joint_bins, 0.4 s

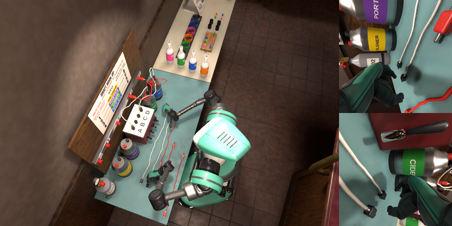R joints 39 57 -67 99 -1 -76 46, 487 -396 54, -1 -70 -71, 100 -2 1, 29, tips 15 16 124, 15 77 125, 6 44 74, -10 40 66, -21 39 60. L joints 85 37 -131 114 22 -96 86, 400 253 56, 0 71 -71, -100 -1 0, 29, tips 15 -16 124, 15 -77 125, 7 -43 74, -10 -40 66, -21 -39 59. Torso joints 294. Base. Camera 108 473 1857, 18 -41 -89, -95 -32 -4

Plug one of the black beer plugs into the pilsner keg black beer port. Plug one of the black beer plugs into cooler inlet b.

127 128 128 126 128 130 129 78 128 128 128 128 128 128 128 128 128 128 128 128 128 128 128 120 126 145 105 127 139 109 78 128 128 128 128 128 128 128 128 128 128 128 128 128 128 128 127 128 128 128
